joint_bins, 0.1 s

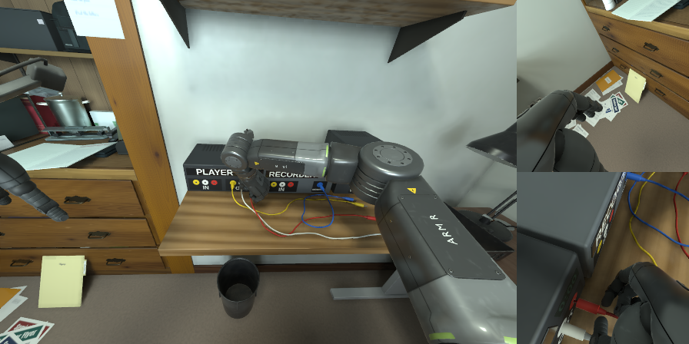R joints 115 27 -104 83 -100 95 -7, 627 -184 33, 51 20 -84, -28 -88 -38, 5, tips 17 32 106, 18 61 108, 6 44 71, -10 41 61, -22 40 57. L joints 153 41 -113 111 -85 102 -58, 468 226 204, 15 -9 -98, -50 -86 0, 96, tips 15 12 123, 21 -106 124, 4 -106 125, -13 -107 122, -28 -104 102. Torso joints 181. Base. Head -20 22. Camera 167 -31 406, 80 -31 -51, -33 -94 6

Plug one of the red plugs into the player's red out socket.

128 128 128 128 128 128 128 14 128 128 128 128 128 128 128 127 129 128 128 128 128 128 128 128 128 128 128 128 128 128 255 128 128 128 128 128 128 128 128 128 128 128 128 128 128 128 128 128 128 128 128 128
